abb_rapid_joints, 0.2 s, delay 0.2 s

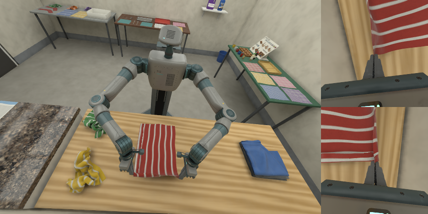R joints 80 28 -80 76 -108 75 141, 798 -154 901, 31 14 -94, 95 -9 30, 3. L joints 82 29 -84 76 75 -72 -44, 798 162 900, 31 -14 -94, -95 1 -31, 2. Torso joints 684. Base. Camera 941 -53 1752, -63 4 -77, -6 99 11
T_ROB_R: MoveAbsJ [79.8,28.1,-79.6,75.9,-108.0,74.5,141.2], vmax, fine, tool0;
T_ROB_R: g_MoveTo 2.8;
T_ROB_L: MoveAbsJ [81.9,29.1,-83.6,75.7,75.1,-72.0,-44.5], vmax, fine, tool0;
T_ROB_L: g_MoveTo 1.6;
Set_torso [684.2];
Set_base [0.0,0.0,0.0];

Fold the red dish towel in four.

T_ROB_R: MoveAbsJ [78.6,18.7,-79.0,50.7,-101.2,75.8,125.1], vmax, fine, tool0;
T_ROB_R: g_MoveTo 5.8;
T_ROB_L: MoveAbsJ [79.9,17.9,-82.6,50.4,81.3,-74.2,-58.9], vmax, fine, tool0;
T_ROB_L: g_MoveTo 0.0;
Set_base [0.2,0.0,0.0];
